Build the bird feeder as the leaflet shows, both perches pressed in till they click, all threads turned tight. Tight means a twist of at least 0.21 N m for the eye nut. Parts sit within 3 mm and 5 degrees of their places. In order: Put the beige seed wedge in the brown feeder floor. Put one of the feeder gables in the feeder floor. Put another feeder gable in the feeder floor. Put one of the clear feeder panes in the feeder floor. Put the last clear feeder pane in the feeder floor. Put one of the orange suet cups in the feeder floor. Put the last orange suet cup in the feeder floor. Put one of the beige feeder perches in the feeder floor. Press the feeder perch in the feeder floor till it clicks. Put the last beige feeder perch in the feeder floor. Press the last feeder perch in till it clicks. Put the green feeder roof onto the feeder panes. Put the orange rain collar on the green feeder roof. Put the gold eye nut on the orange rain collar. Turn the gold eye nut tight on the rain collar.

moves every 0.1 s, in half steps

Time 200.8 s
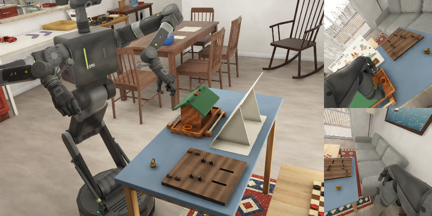C526 R412627512540591509539492408011t518529607i518565608m507544574r490540566l479539560e306595546 L497651595500600500420500560024t516480607i517426608m506456574r490460566l479461559e513567671

hold
B501497500
B504486500
B507473500
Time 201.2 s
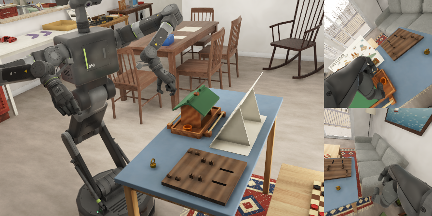C526 R412626512540591509539492408011t518529607i518565608m507544574r490540566l479539560e305595544 L497651594500600499420501560024t516480607i517426608m506456574r490460566l479461559e512567669

B510464501
B510462501
B508470500
B504485500
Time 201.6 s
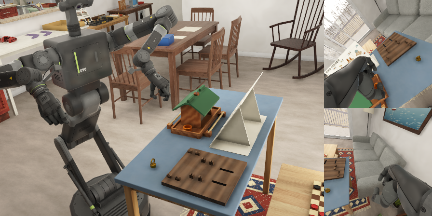C526 R403627496540591510539493408011t518529607i518565608m507544574r490540566l479539560e297595531 L488651578501600500420500560024t516480607i517426608m506456574r490460566l479461559e505567656

hold
L512498522499500501500
hold
hold
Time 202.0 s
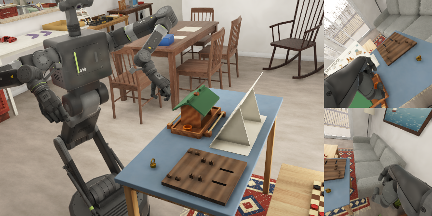C526 R405626499540591509539492409011t518529607i518565608m507544574r490540566l479539560e298596530 L490651581500600500420500559024t516480607i517426608m506456574r490460566l479461559e505567657

hold
hold
hold
hold
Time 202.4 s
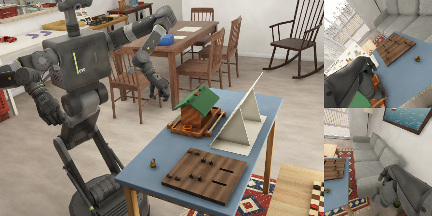C526 R403627496540591510539492408011t518529607i518565608m507544574r490540566l479539560e297595530 L488651579501600500420500560024t516480607i517426608m506456574r490460566l479461559e504567656

hold
R501496504 B501502496
B503509484
L499498499 B506520466
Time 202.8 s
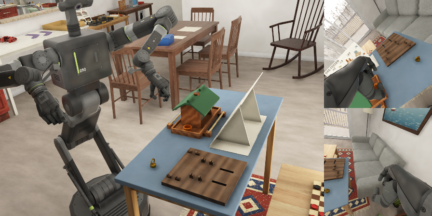C526 R402627497540591509537492408011t518529607i518565608m507544574r490540566l479539560e297595532 L489650578501600500421500561024t516480607i517426608m506456574r490460566l479461559e506567655

R506498503 B509529450
B511534440
B512535439
B511532444
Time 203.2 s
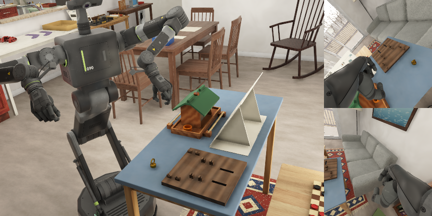C526 R394626502541591503524492403011t518529607i518565608m507544574r490540566l479539560e294596554 L491650570500600500430500571024t516480607i517426608m506456574r490460566l479461559e521567642

B508524458
B504514476
hold
hold
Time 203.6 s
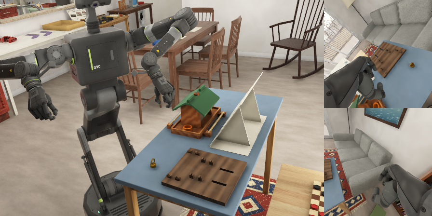C526 R389627506541591499514492401011t518529607i518565608m507544574r490540566l479539560e294594566 L493651563500600500438500579024t516480607i517426608m506456574r490460566l479461559e527567633

hold
hold
R507496504
hold
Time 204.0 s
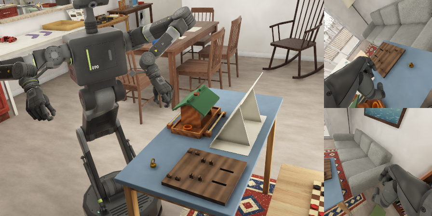C526 R388627506541591499514492401011t518529607i518565608m507544574r490540566l479539560e294595566 L492650563501600500438500578024t516480607i517426608m506456574r490460566l479461559e527567634

L503500502
hold
hold
hold
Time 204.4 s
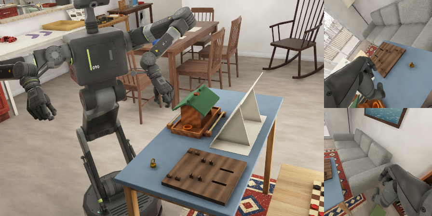C526 R388627506541591499514492401011t518529607i518565608m507544574r490540566l479539560e294595566 L492651564500600500438500578024t516480607i517426608m506456574r490460566l479461559e527567634

hold
E503508
E509527
E516547
